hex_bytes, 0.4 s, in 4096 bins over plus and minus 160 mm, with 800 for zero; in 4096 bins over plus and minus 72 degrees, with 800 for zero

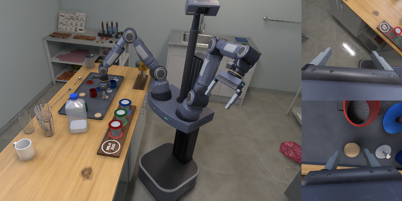R -303 951 1428, 0 100 0, -3 0 100, 66. L 328 522 788, -47 83 -30, -54 0 84, 110. Base. Camera 992, 3 57 82, 100 -6 0

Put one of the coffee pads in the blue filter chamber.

7FC8018DD800800800670800800800800800800000800800800
